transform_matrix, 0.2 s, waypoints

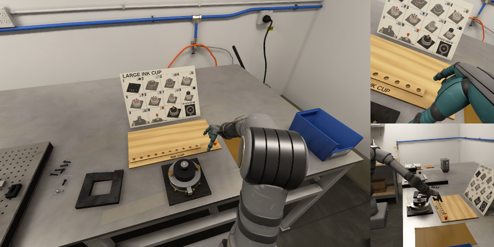R 503 -97 111, 6 43 -90, 98 -17 -1, 58, tips 13 -9 104, 13 88 104, 5 37 62. Base. Camera 21 136 660, 73 -21 -65, -27 -96 0
matrix: 0.164 0.985 0.063 0.503 0.888 -0.175 0.426 -0.097 0.430 -0.014 -0.903 0.111; gripper: 0.058; thumb: 0.013 -0.009 0.104; index: 0.013 0.088 0.104; middle: 0.005 0.037 0.062
base: 0.000 0.000 0.000

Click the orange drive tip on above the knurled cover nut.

matrix: 0.263 0.965 0.025 0.545 0.958 -0.264 0.109 -0.152 0.112 -0.005 -0.994 0.113; gripper: 0.060; thumb: 0.013 -0.010 0.103; index: 0.013 0.089 0.104
